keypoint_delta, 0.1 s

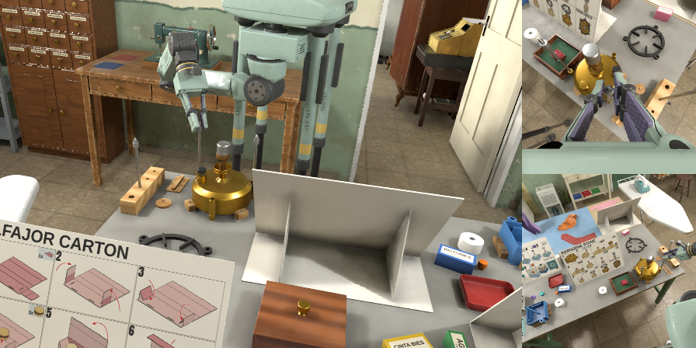R -138 473 1157, 29 74 -61, -90 -1 -43, 15. Base. Camera 1485, 3 47 88, 100 -7 0

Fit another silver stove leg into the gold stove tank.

R500512500493501497507501503
